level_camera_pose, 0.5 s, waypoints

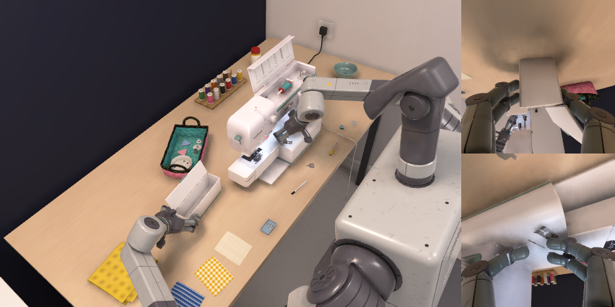R 150 976 1066, -27 88 39, -83 -1 -55, 24, tips 0 -21 129, 12 19 130, -12 20 130. L -207 1018 752, 31 63 71, -85 -14 50, 57, tips 0 40 145, 12 -35 147, -12 -34 146. Camera 1072, -4 70 71, 100 6 0
R537744516473588539417499445024t500500500i500500500m500500500 L448754438531563571415486550057t500500500i500500500m500500500

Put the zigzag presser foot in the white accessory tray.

R537745516474588539417500445024i500501502m500500501 L448754438532564570415486551035t500468491i500524494m500525494
